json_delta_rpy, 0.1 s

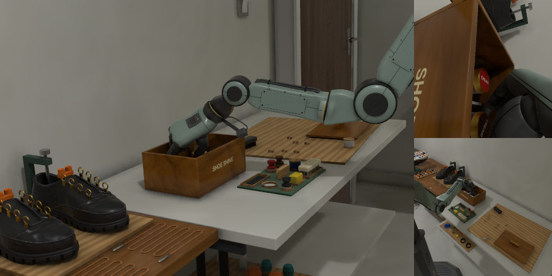R 700 -352 56, 6 -57 -82, 99 12 -1, 26, tips 19 25 149, 20 86 150, 8 54 76, -13 52 67. Base. Camera 939 1102 481, -20 -95 -24, -97 22 -5

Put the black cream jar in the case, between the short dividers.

{"arm": {"grip": 0.10, "thumb": {"thumb_x": -1.6, "thumb_y": -12.3, "thumb_z": 3.1}, "index": {"index_x": -1.2, "index_y": 12.8, "index_z": 2.9}}}
